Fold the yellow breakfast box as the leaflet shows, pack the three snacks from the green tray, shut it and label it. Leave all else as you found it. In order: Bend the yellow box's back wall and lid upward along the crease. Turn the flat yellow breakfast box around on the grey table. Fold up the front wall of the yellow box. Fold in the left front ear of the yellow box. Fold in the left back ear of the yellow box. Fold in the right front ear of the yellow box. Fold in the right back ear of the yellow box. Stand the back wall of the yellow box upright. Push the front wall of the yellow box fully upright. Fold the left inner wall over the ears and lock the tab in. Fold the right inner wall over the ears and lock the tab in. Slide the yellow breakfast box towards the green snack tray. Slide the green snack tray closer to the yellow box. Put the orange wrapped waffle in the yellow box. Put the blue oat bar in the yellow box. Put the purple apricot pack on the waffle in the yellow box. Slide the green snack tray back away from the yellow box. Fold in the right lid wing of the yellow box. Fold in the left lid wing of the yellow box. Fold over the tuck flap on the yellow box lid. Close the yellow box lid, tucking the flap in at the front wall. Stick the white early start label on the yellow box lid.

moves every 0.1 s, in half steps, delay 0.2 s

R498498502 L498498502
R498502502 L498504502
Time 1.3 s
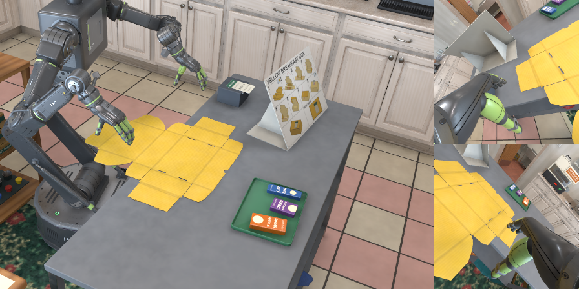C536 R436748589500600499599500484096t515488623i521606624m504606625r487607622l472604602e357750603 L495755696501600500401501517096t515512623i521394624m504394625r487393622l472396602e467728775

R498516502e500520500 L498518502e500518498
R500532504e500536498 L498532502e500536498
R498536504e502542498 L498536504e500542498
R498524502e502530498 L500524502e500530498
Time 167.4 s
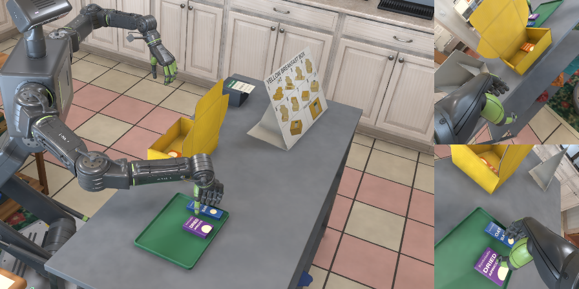C536 R512776536493598484539517590050t515515624i521579625m504579626r488580621l473582609e436724509 L466747692500600500425500566052t515487624i521420626m504420625r488419621l473417610e387711750

R498496502
hold
R498498500
hold
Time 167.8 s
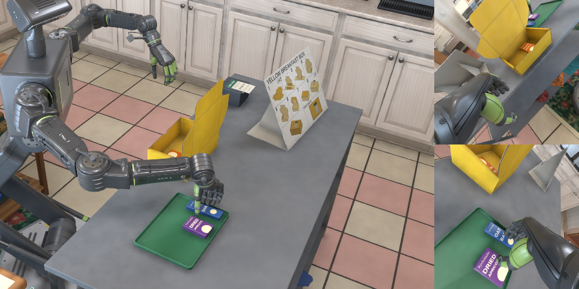C536 R512775536493598484539517590050t515515624i521579625m504579626r488580621l473582609e436724510 L466747692500600500425500566052t515487624i521420626m504420625r488419621l473417610e387711750

R498508500
R496524500
R494530500498500500500
R490524497
R486514495
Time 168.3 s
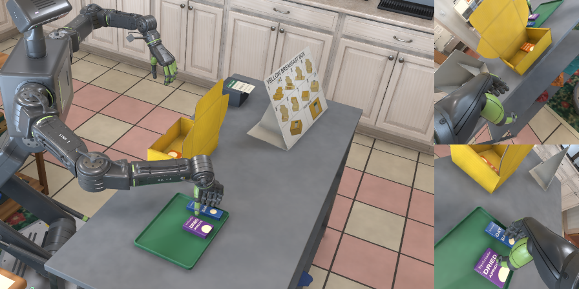C536 R512779536493598484539518590050t515515624i521579625m504579626r488580621l473582609e436725510 L466747692500600500425500566052t515487624i521420626m504420625r488419621l473417610e387711750

R478508491498500502500
R474506491m500501500
R472506493
R470508492
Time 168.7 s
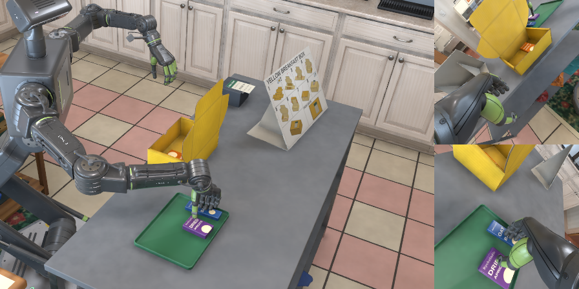C536 R509781535493598483539518590049t515515624i521579625m504579625r488580621l473582609e433726507 L466747692500600500425500566052t515487624i521420626m504420625r488419621l473417610e387711750

R470508492
R470506490498500504500i501501501m499501500
R470506490
R476508493
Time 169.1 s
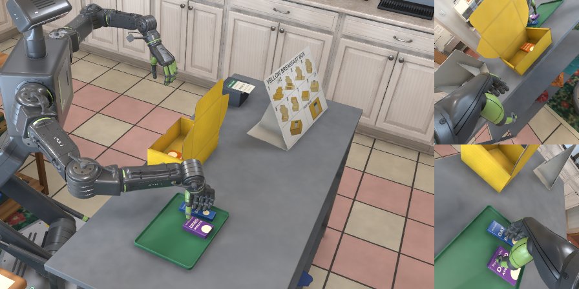C536 R505781534493598483539518590049t515515624i520579625m504579625r488580621l473582609e430726504 L466747692500600500425500566052t515487624i521420626m504420625r488419621l473417610e387711750

hold
R496498502500498500500m501500500e498492498
R505478510504500498500i501501500
R511468525514500493500i501501500
